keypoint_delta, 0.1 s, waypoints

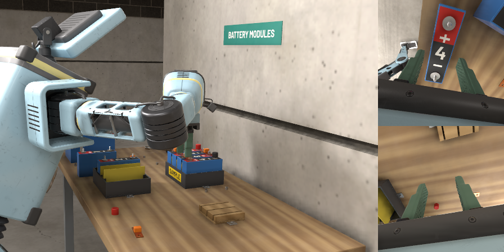R -7 299 1267, 0 100 0, 42 0 -91, 48. L -509 372 1887, 0 100 -1, 91 0 42, 55. Base. Camera 495, 0 17 98, 100 -3 0

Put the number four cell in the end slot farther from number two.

R501500500498499496495500505 L500523501501501500501501501 B500500500
